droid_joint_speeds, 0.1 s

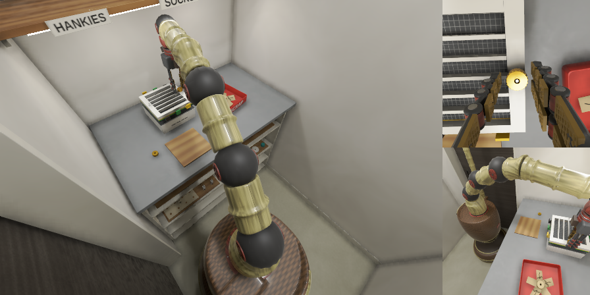R joints 16 48 5 40 0 86 163, 793 -221 941, 1 0 -100, 2 -100 0, 40. Torso joints 29. Base. Camera 36 141 1513, 45 -39 -80, -65 -76 0

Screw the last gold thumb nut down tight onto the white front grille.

[0.00, -0.05, -0.01, 0.02, 0.00, 0.03, 0.00, 0.70, 0.000, 0.000, 0.000, 0.00]
